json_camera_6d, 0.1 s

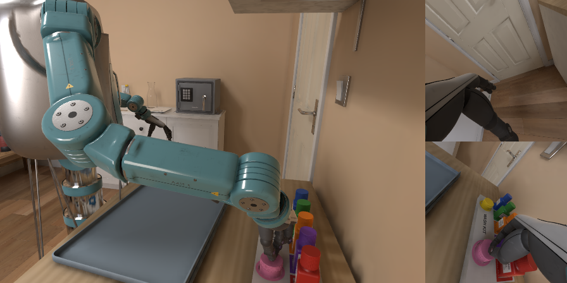R 121 222 495, -1 96 29, 69 -20 69, 0, tips 16 41 122, 17 52 123, 7 45 64. L -285 -7 1326, -2 96 28, -93 9 -37, 96, tips 15 12 123, 21 -106 124, 4 -106 125. Base. Camera 419, 2 -96 -28
{"right": {"position": [0.121, 0.222, 0.495], "rotation": [-0.723, -0.206, 0.660, 0.691, -0.199, 0.695], "gripper": 0.000, "thumb": [0.016, 0.041, 0.122], "index": [0.017, 0.052, 0.123], "middle": [0.007, 0.045, 0.064]}, "left": {"position": [-0.285, -0.007, 1.326], "rotation": [0.376, 0.271, -0.886, -0.926, 0.086, -0.367], "gripper": 0.096, "thumb": [0.015, 0.012, 0.123], "index": [0.021, -0.106, 0.124], "middle": [0.004, -0.106, 0.125]}, "base": [0.000, 0.000, 0.000]}

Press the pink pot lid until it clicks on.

{"right": {"position": [0.120, 0.223, 0.496], "rotation": [-0.723, -0.207, 0.660, 0.691, -0.199, 0.695], "gripper": 0.015, "thumb": [0.015, 0.022, 0.124], "index": [0.015, 0.071, 0.125], "middle": [0.007, 0.044, 0.073]}, "left": {"position": [-0.284, -0.007, 1.326], "rotation": [0.377, 0.271, -0.886, -0.926, 0.086, -0.367], "gripper": 0.096, "thumb": [0.015, 0.012, 0.123], "index": [0.021, -0.106, 0.124], "middle": [0.004, -0.106, 0.125]}, "base": [0.000, 0.000, 0.000]}
